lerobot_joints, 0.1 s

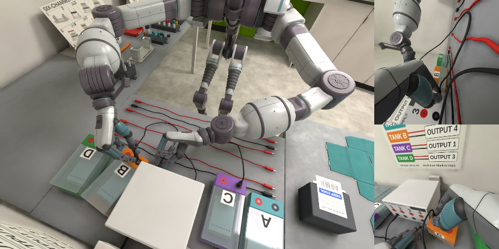R joints 122 43 -85 79 89 -44 48, 963 -136 117, -2 57 -82, 100 -1 -3, 0, tips 22 46 153, 24 72 155, 9 56 79. L joints 114 35 -93 90 -10 -5 42, 928 -59 42, 80 -28 -53, 4 91 -41, 0, tips 22 -44 153, 24 -70 155, 9 -56 78. Torso joints 292. Base. Camera 1173 101 632, -60 -17 -78, -33 94 4
{"right_j1.pos": 122.1, "right_j2.pos": 42.6, "right_j3.pos": -85.2, "right_j4.pos": 78.6, "right_j5.pos": 88.8, "right_j6.pos": -44.3, "right_j7.pos": 48.1, "right_grip.pos": 0, "right_thumb_x.pos": 21.7, "right_thumb_y.pos": 45.7, "right_thumb_z.pos": 153.2, "right_index_x.pos": 24.0, "right_index_y.pos": 72.2, "right_index_z.pos": 155.1, "right_middle_x.pos": 8.9, "right_middle_y.pos": 56.3, "right_middle_z.pos": 78.6, "left_j1.pos": 113.7, "left_j2.pos": 35.0, "left_j3.pos": -93.4, "left_j4.pos": 90.5, "left_j5.pos": -10.1, "left_j6.pos": -5.3, "left_j7.pos": 42.4, "left_grip.pos": 0, "left_thumb_x.pos": 21.8, "left_thumb_y.pos": -43.6, "left_thumb_z.pos": 152.8, "left_index_x.pos": 24.3, "left_index_y.pos": -70.3, "left_index_z.pos": 155.0, "left_middle_x.pos": 8.8, "left_middle_y.pos": -55.7, "left_middle_z.pos": 78.5, "t1.pos": 292.2, "forward.pos": 0.0, "left.pos": 0.0, "turn_left.pos": 0.0}

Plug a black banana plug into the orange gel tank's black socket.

{"right_j1.pos": 121.9, "right_j2.pos": 42.5, "right_j3.pos": -85.2, "right_j4.pos": 78.6, "right_j5.pos": 88.6, "right_j6.pos": -44.2, "right_j7.pos": 48.2, "right_grip.pos": 0, "right_thumb_x.pos": 23.1, "right_thumb_y.pos": 53.7, "right_thumb_z.pos": 150.3, "right_index_x.pos": 25.5, "right_index_y.pos": 63.3, "right_index_z.pos": 152.1, "right_middle_x.pos": 8.9, "right_middle_y.pos": 56.4, "right_middle_z.pos": 78.6, "left_j1.pos": 113.4, "left_j2.pos": 35.0, "left_j3.pos": -93.2, "left_j4.pos": 90.4, "left_j5.pos": -10.3, "left_j6.pos": -5.3, "left_j7.pos": 42.3, "left_grip.pos": 0, "left_thumb_x.pos": 23.0, "left_thumb_y.pos": -51.5, "left_thumb_z.pos": 150.7, "left_index_x.pos": 25.4, "left_index_y.pos": -62.8, "left_index_z.pos": 152.8, "left_middle_x.pos": 8.7, "left_middle_y.pos": -55.4, "left_middle_z.pos": 78.6, "t1.pos": 292.3, "forward.pos": 0.2, "left.pos": 0.0, "turn_left.pos": 0.0}
